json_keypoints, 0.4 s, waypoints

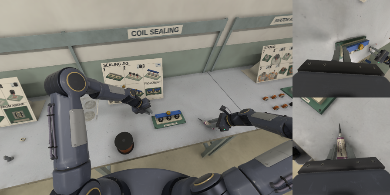R 453 -414 17, 30 46 -84, 84 -55 -1, 30. L 513 -24 64, 8 -56 -82, 11 -81 57, 9. Base. Head 0 49. Camera 51 -2 741, 66 0 -75, 0 -100 0
{"right": {"points": [417.7, -469.3, 117.4, 432.2, -400.7, 16.8, 473.9, -428.1, 16.6]}, "left": {"points": [503.1, 43.6, 162.7, 514.6, -35.9, 72.4, 511.2, -11.9, 55.6]}, "base": [0.0, 0.0, 0.000], "head": [0.000, 0.852]}

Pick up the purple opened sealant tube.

{"right": {"points": [417.2, -468.2, 117.1, 425.4, -395.5, 16.6, 479.7, -431.1, 16.2]}, "left": {"points": [503.1, 43.4, 162.7, 514.5, -36.2, 72.5, 511.2, -12.0, 55.6]}, "head": [-0.003, 0.851]}
